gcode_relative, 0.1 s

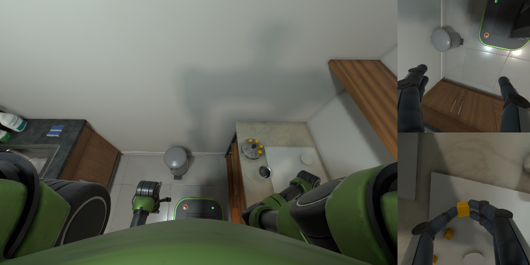R 189 -536 893, 3 1 -100, 95 31 3, 17, tips 0 -18 145, 12 16 147, -12 17 146. L 172 231 953, 28 9 -96, -96 -6 -28, 126, tips 0 75 145, 12 -74 147, -12 -74 147. Base. Camera 96 1 1821, 50 1 -87, 3 -100 0

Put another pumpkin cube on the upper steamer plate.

T1 G91 G1 X25.4 Y4.8 Z1.2 A-0.1 B-0.1 C0.7 S2.3
